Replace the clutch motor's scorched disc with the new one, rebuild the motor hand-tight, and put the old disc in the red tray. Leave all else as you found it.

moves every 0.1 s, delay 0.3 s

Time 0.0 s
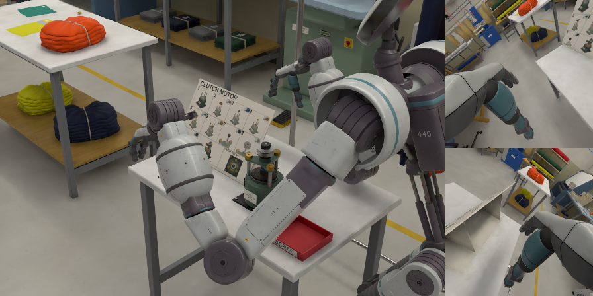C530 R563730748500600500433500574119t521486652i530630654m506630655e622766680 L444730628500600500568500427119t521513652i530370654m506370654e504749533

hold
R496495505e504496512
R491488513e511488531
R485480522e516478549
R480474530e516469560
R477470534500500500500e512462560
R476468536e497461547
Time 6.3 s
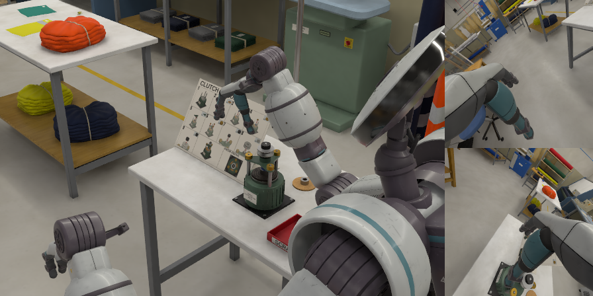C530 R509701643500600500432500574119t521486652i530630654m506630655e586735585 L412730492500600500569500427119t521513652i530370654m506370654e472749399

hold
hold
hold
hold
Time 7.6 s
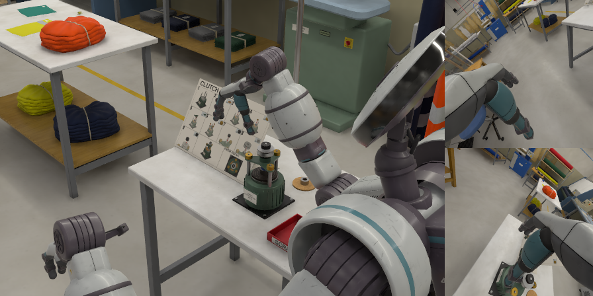C530 R509702642500600500432500574119t521486652i533629654m509630655e585735584 L412730491500600500569500427119t521513652i530370654m506370654e472749398

R509502507500510500500t500506501i500491501m500493500
R517503512500517500500t500509501i500489500m500490500
R524503518500525500500t500510501i500490500m500490500
R525504519500527500500t500510500i500490500m500490500
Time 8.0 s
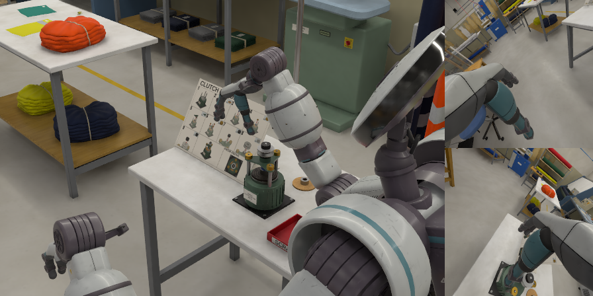C530 R510702643500600500435500576119t521488652i534625655m509629654e586735584 L412730492500600500569500427119t521513652i530370654m506370654e472749398

R521503516500523500500t500511500i500490500m500489500
R517503512501518499500t500510500i500489500m500489500
R515502511501517499500t500510500i500489500m500489500e491502494
R517503513501519499500t500511500i500489500m500489500e470506479
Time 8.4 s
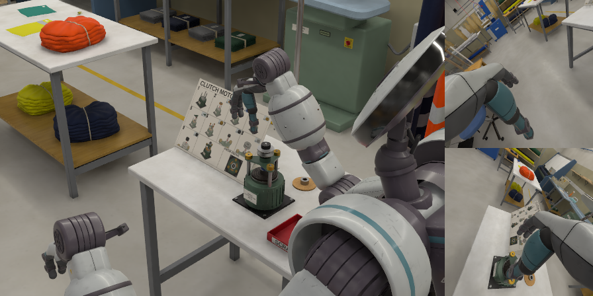C530 R520703650499600499464500593092t522501654i533612655m509616654e588736584 L412730492500600500569500427119t521513652i530370654m506370654e472749398

R521504517500524500500t500510500i500489500m501489500e460505473
R524505518500527499500t500509500i500494500m501489500e468501479
R522504516501524499500t500509500i500495500m500495500e480498489
R516502511501517498500t500508500i500496500m500495500e488498495
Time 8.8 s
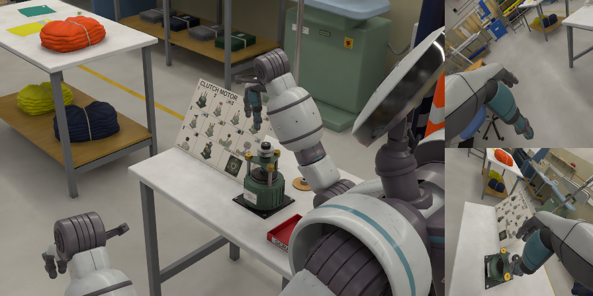C530 R527704656499600500490500600065t522514653i533598655m509601655e583737581 L412730492500600500569500427119t521513652i530370654m506370654e472749398

R508501506t500501500i500497500m500498500e495499498
R501499502501502499500t501513498i499491499m500490498
R499500500t500501500i500499500m500498500
Rt500508499i500497500m500496500
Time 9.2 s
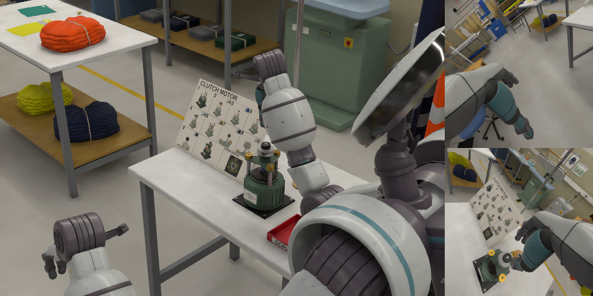C530 R535706661500600499520501598047t522524654i533591655m509593655e573737575 L412730492500600500569499427119t521513652i530370654m506370654e472749398

Rt499496501i501504501m500503501
hold
R500499501i500503500
R500499501
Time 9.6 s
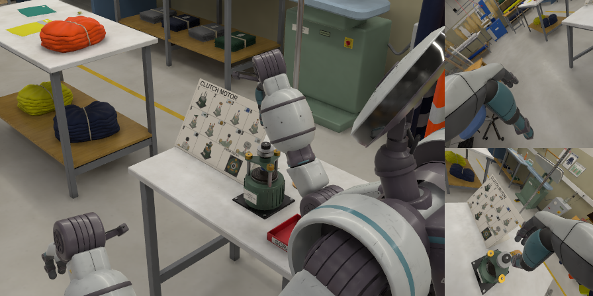C530 R535706661500600500521500598037t522530653i533587655m509588654e573737574 L412730491500600500569500427119t521513652i530370654m506370654e472749398

hold
hold
R501511500
R502523500500498500500
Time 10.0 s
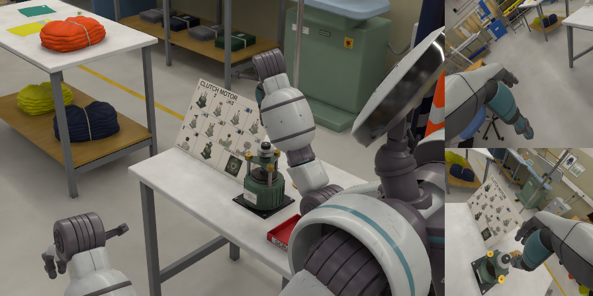C530 R535706662500600500521500598043t521526654i533590655m509590654e573737575 L412730492500600500569500427119t521513652i530370654m506370654e472749398

R503537500499497500500
R504542500500497500500
R503540500500498500500
R501533500
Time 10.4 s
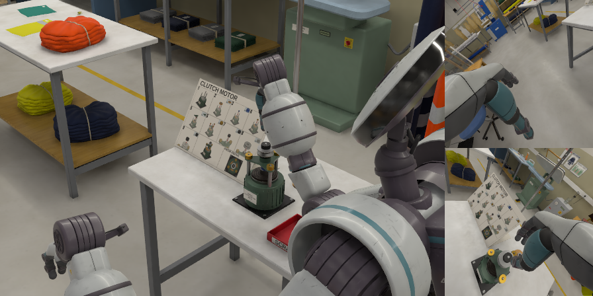C530 R536712662500600500519500598043t521526654i533590655m509590654e574740573 L412730491500600500569500427119t521513652i530370654m506370654e472749398

R500524500
R500519499
R500510500
hold
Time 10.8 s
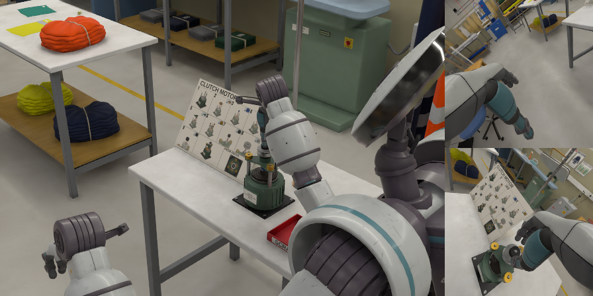C530 R537728662500600500517500599043t521526654i533590655m509590654e579749566 L412730492500600500569500427119t521513652i530370654m506370654e472749398

hold
hold
R500499500t500504500i500498500m500498500
R500499499t500507500i500495500m500495500
Ri500495500m500495500
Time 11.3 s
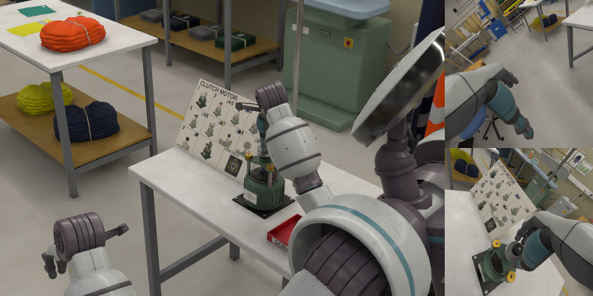C530 R537731662500600500517500599043t521526654i533590655m509590654e580751564 L412730492500600500569500427119t521513652i530370654m506370654e472749398

Rt500506500i500495500m500495500
Rt500505500i500495500m500495500
Rt500505500i500495500m500495500
Rt500500499i500495500m500495500
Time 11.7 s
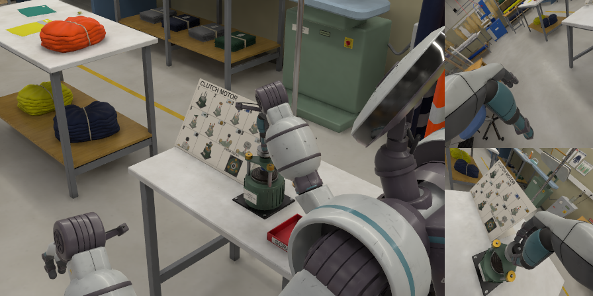C530 R537731662500600500517500599032t521533654i533585655m509585654e580751564 L412730492500600500569500427119t521513652i530370654m506370654e472749398

Ri500495500m500499500
Ri500494500
Rt501507499i500497499m500496499
Rt502520495i499493497m499491496
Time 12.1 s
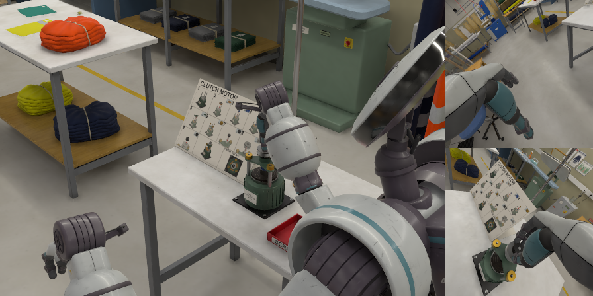C530 R537731661500600500517500599025t521534654i533579655m509581655e580751564 L412730491500600500569500427119t521513652i530370654m506370654e472749398

R500500500500497500500t502527492i498490496m499488495
R500500500500483500500t502525492
R501500500500468500500i498489497e533506513
R501500501500460500500t501527491i498487496m500487495e558503528
R501500501499457501500t498530490i498484495m500487495e558498530
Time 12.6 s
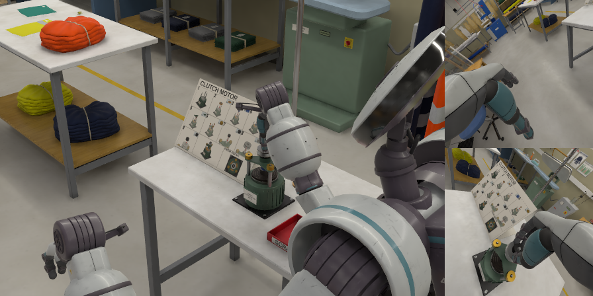C530 R537731661500600500513500599021t522537653i533577654m509579654e581751564 L412730491500600500569500427119t521513652i530370654m506370654e472749398

R500501500499457501500t497534487i498482493m500487494
R500501500499460501500t495534487
R500501500499474501500i498483494
Rm499485494
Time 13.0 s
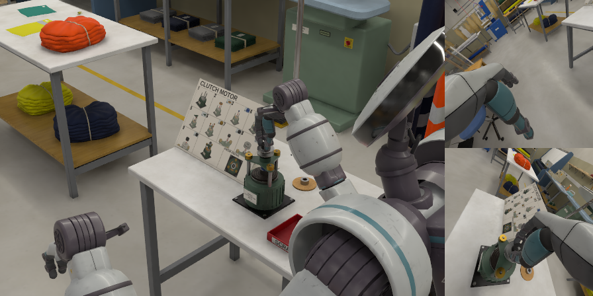C530 R537731662501600500458500591020t527537653i533578655m509577654e599752572 L412730492500600500569500427119t521513652i530370654m506370654e472749398

hold
hold
R500501501500483500500t502531488i498487495
R500501501500466500500t502530489i498487496m499485494
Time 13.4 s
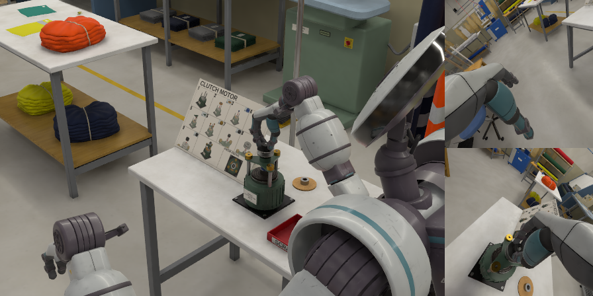C530 R537731661501600500433500574020t521537653i534576654m509579654e606751576 L412730491500600500569500427119t521513652i530370654m506370654e472749397

R501501501499458500500
R501501501499458500500t502529490i498489496m499486494
R500501501499458500500t502528490e516474527
R500501501499461501500e527468532
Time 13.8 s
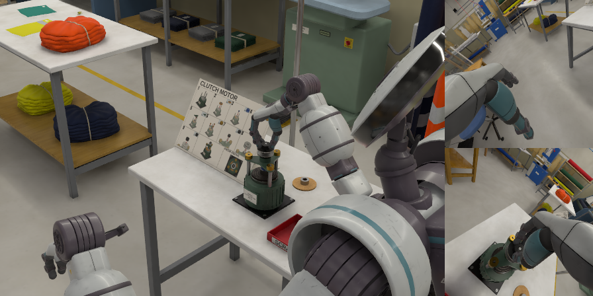C530 R537731661501600501413500550020t521537653i534576654m509579654e609749579 L412730491500600500569500427119t521513652i530370654m506370654e472749398

R501501501498475501500t502528490m499487495e523476523
hold
R500501501499498500500
Rt501527491
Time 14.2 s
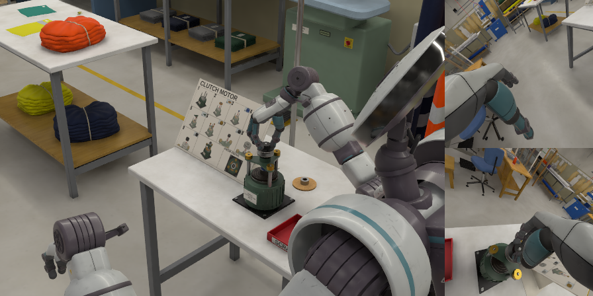C530 R537731661500600501400501496020t521537653i534576654m509579654e616738590 L412730492500600500569500427119t521513652i530370654m506370654e472749398

hold
Rt501520494i498491498m500490497
Rt500507498i499497499m500496499e504498502
Rt500499500i500500499m499500500e508496504
Ri500501500m500501500e510496504
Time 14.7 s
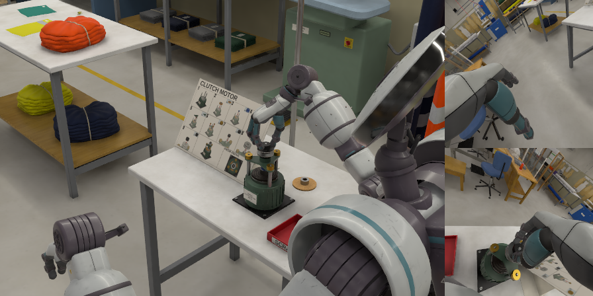C530 R537731661500600500400500492020t521537653i534576654m508579654e619735593 L412730491500600500569500427119t521513652i530370654m506370654e472749398

R500502501500503500500i500501500e510498502
R500501500500517500500t500500499i500501500m500501500
R500501500500532500500t500498500i500503500m500503500
R500501499500540500500t500493500i500508500m500507500
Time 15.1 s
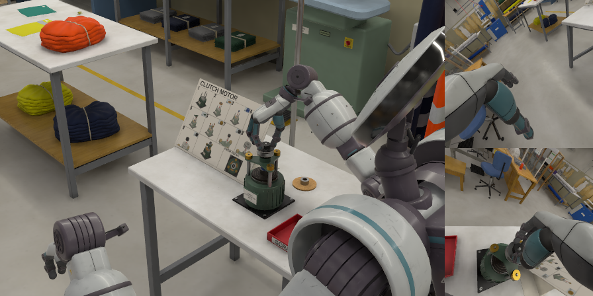C530 R537731661500600500400500492024t522535653i534578654m508580655e621734594 L412730491500600500569500427119t521513652i530370654m506370654e472749398

R499500499501542500500t500491500i499513500m500512499
R499500500501542500500t500492500i499513500m501513499e494519483
R499499500501539500500i499507500m501507500
R499500500501525500500i500501500m500499500
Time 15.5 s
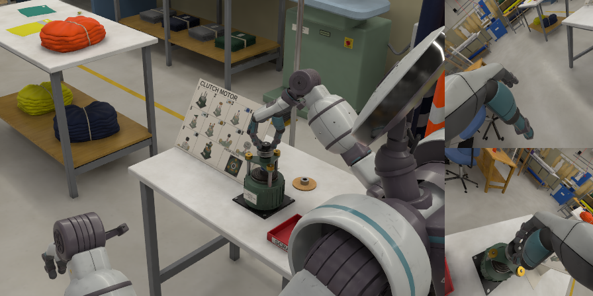C530 R537731661501600500405501530030t521533653i534582654m508584654e625739590 L412730491500600500569500427119t521513652i530370654m506370654e472749398

R500499500501510500500i500498501m500496501
hold
Ri500499500
hold
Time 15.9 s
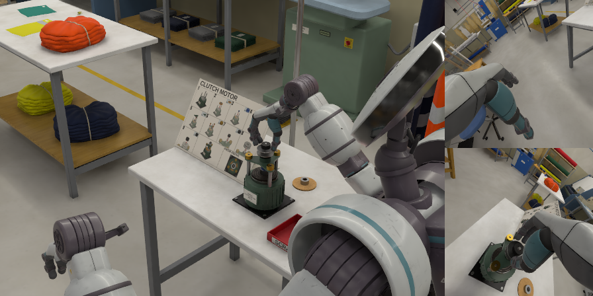C530 R537731661500600500431500573048t521525653i533593654m509594654e622745585 L411730491500600500569499427119t521513652i530370654m506370654e472749398

hold
R499501499
R499501499
hold
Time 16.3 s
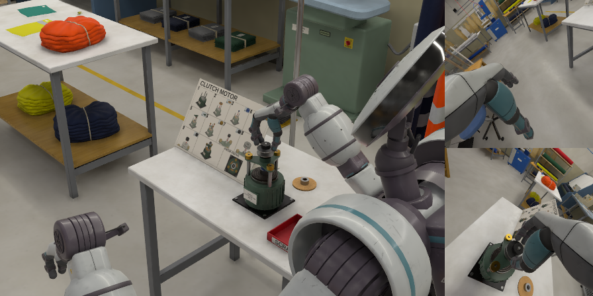C530 R537731662500600500433500574046t521524653i533591655m509591655e622746584 L412730492500600500569500427119t521513652i530370654m506370654e472749398

hold
R497499503
R494499508
R496499516
